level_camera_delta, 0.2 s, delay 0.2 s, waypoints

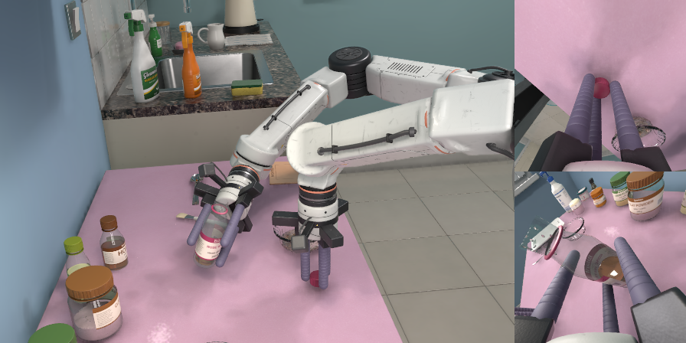R -111 534 878, -32 35 -88, -92 -33 21, 63. L 77 593 859, -1 100 0, -98 -1 21, 29. Camera 615, -2 40 91, 100 6 0

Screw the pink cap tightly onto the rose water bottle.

R500500500500500500492 L449403508508461514492
